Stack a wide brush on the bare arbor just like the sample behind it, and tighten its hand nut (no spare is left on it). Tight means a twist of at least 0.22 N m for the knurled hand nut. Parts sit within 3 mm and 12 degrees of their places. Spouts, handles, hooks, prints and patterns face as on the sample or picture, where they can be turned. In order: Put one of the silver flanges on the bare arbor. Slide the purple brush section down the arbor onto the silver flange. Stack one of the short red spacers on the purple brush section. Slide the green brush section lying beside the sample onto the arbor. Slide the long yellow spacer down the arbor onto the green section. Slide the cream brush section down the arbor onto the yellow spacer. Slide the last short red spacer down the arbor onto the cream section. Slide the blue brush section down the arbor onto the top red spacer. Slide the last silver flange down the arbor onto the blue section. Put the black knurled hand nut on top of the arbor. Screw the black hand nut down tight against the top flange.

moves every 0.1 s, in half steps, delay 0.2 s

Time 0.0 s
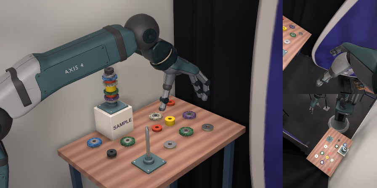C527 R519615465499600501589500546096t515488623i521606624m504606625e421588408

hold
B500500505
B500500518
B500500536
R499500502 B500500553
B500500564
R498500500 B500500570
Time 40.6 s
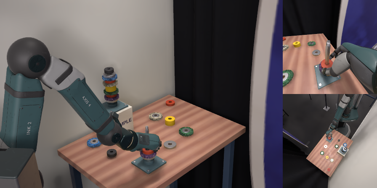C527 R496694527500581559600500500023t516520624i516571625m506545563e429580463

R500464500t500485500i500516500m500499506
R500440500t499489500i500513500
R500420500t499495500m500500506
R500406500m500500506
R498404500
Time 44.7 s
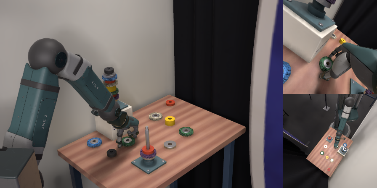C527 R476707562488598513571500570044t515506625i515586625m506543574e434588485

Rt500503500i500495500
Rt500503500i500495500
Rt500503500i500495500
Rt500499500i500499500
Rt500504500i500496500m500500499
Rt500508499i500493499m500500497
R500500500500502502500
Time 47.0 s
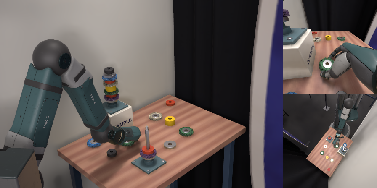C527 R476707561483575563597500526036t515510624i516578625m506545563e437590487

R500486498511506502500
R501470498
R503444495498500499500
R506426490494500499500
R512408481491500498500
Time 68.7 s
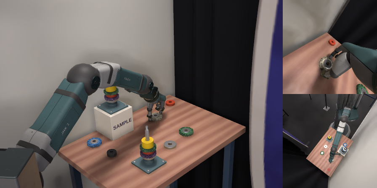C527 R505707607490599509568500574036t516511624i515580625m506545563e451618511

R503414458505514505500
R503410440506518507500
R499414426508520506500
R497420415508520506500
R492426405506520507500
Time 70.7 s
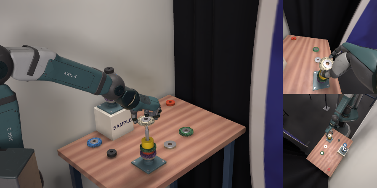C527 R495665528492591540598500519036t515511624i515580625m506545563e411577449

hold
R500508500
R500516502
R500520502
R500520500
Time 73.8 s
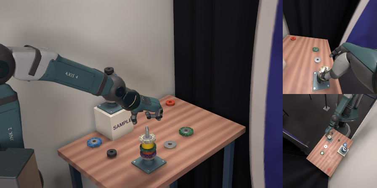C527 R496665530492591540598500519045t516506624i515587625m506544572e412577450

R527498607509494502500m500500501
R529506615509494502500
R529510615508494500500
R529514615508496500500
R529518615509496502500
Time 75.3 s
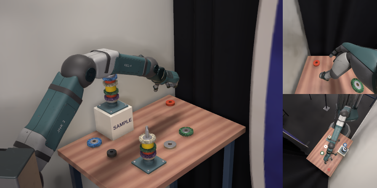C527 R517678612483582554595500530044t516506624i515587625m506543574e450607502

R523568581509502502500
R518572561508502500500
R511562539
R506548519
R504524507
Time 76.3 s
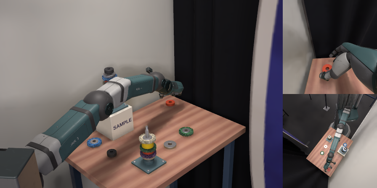C527 R523698635482578560596500529044t516506624i515587625m506543574e458645519

R500514498t500505500i500495500
R500530498
R500536500500502502500t500505500i500495500
R500532500i500497500
R500524500500500500500t500511499i501489499m500500498
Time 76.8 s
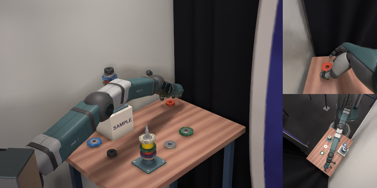C527 R523703634482578560596500529038t516510624i515583625m506543574e458646519

R500518500t500503500i500496500m500500499
R500510500t500499500i500502500m500500501
Rm500500501
hold
hold
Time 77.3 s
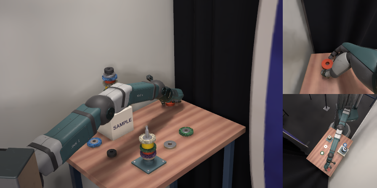C527 R523707635482578560596500529030t516515624i515577625m506543573e458649520

Rt500506500i500495500
hold
Ri500495500
Rt500504500i500495500
Rt500503500i500495500
Rt500503500i500495500
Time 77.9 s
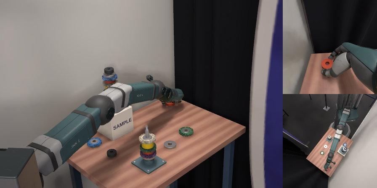C527 R523707635482578560596500529027t516518624i515576625m506543574e458649520

Rt500499500i500499500
Rt500505499i500496499m500500499
Rt500510498i501491498m500500497
Rt500513498i501488498
R500496500m500500497
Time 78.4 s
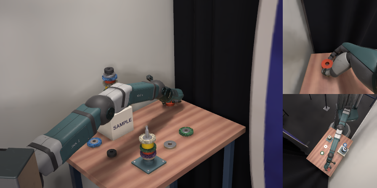C527 R523707635482578560596500529024t516519624i515572625m506543574e458649520

R500482498t501513498i501487498m500500497
R498462492m500500497
R495438479m500500497
R491422461500502500500i502487497m500500497
R484416440500504500500
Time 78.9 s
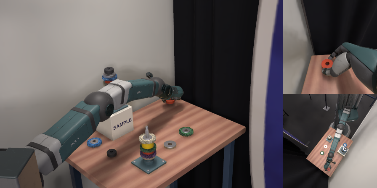C527 R523704634482578560596500529022t515520624i515571626m506544569e458646519

R480418423500504500500m500500497
R475426409500504500500
R474434403498504500500
R473442400498506500500i501488497m500501498
R472448398498506500500
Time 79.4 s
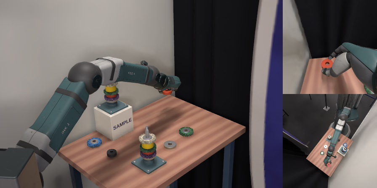C527 R519684618484577562597499526022t515520624i515571625m506544565e452615508

R473452393498506500500
R473456391498506500500
R471460392498508500500
R470466390499508502500
R470470388498508500500
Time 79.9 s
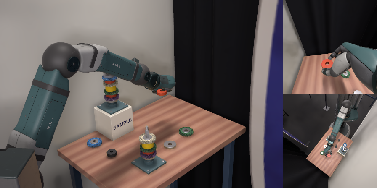C527 R511669588488577562598499520022t515520624i515571625m506545563e442592488

R471476385498510500500
R471482385498510500500
R471490385499512502500
R470498386499512502500
R471504385498514500500
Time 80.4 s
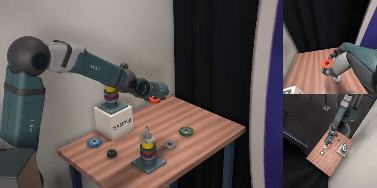C527 R503663559493577563599499511022t515520624i515571625m506545563e428581467

R473508393498514500500
R476510405498512500500
R483510426498510500500
R490506447498508500500
R495504470
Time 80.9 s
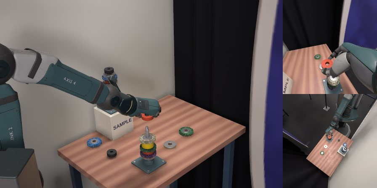C527 R496664532500577564600500500022t515520624i515571625m506545563e412577450

hold
hold
hold
hold
R502506501
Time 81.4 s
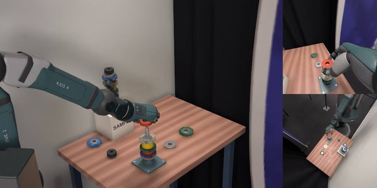C527 R495665527502578563600500497022t515520624i515571625m506545563e408577447

R504512501
R502518501
R502518500
R500518500
R500518500
R500518500
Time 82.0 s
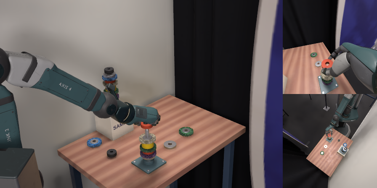C527 R496668527502578563600500497022t515520624i515571625m506545563e410577448

R500518500
R500520500
R500522500
R500524500
R500526500
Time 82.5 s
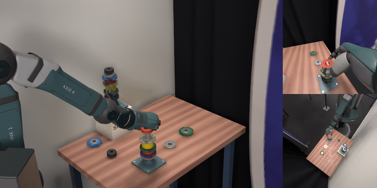C527 R496673527502578563600500497022t515520624i515571625m506545563e413577451

R500522500
R500516500
R500508500
hold
hold
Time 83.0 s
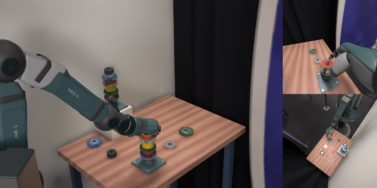C527 R496679527502578563600500497022t515520624i515571625m506545563e417577454

Rt500507499i501494499
R502498500t499500500i500500501
Rt500498500i500502500
R500494500t500496500i500504500
R500480500t500490500i500511499m500499503
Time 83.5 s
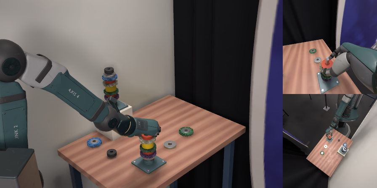C527 R496679527502578563600500497024t515519624i515572626m506545563e417577454

R500464500t500485500i500516500m500500506
R500446500t500489500i500512500m500500506
R498438500t500495500m500500506
R493446504496496501500m500500505
R484460510492490500500m500499504
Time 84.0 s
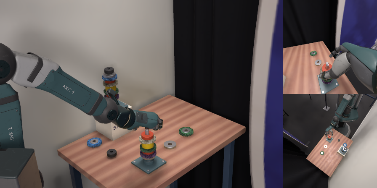C527 R496670527502578563600500497046t515505624i515588625m506544569e413577450

R475474518485482499500m500500503
R467484524481476498500
R460490530479472499500
R456496531479470497500
R454498531479468497500
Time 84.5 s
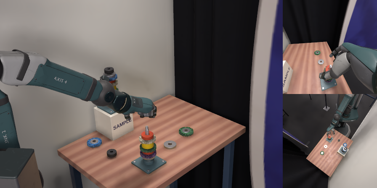C527 R490663530495584553599499511046t515505624i515588625m506544574e407577445

R454502531478466495500
R454504531480466494500
R451508530482466494500
R451508528484466491500
R451510528484464491500
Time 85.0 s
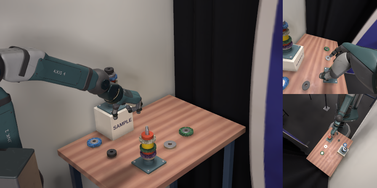C527 R478663537486593533592500539046t515505624i515588625m506544574e408577445

R451512528486464491500
R451516528486464491500
R451516528488464491500
R451516528489464488500
R451518528489464488500
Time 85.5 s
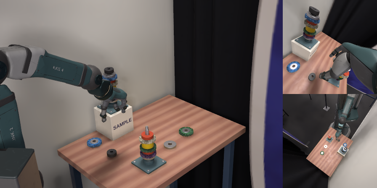C527 R467666542486598517577500564046t515505624i515588625m506544574e410577447

R453520527489464488500
R453522527491466488500
R453526527493464487500
R455528527492464485500
R457530528492464485500
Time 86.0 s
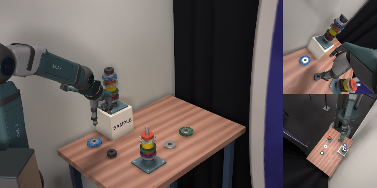C527 R456671548494600504553500585046t515505624i515588625m506544574e412577450

R460534532494466485500
R464538533496466484500
R469546534496466482500
R473554535498466482500
R477564534498470484500
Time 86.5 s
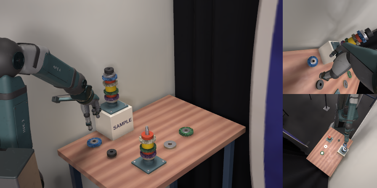C527 R446681556510600498521500598046t515505624i515588625m506544574e415578458

R484568530499476486500
R490560521500484490500
R494546512501492496500
R497524503
hold
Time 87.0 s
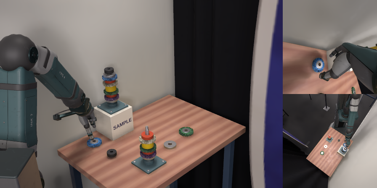C527 R443696563522598500499501600046t515505624i515588625m506544574e419581474

hold
hold
R500500500
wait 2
R500516500
R500530502
R500536502
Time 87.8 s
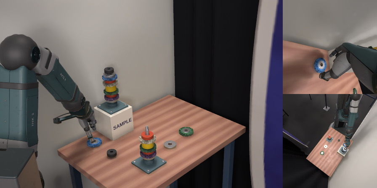C527 R443698563522598500499500600046t515505624i515588625m506544574e419582476

R500530500
R500524500
R500518500
hold
hold
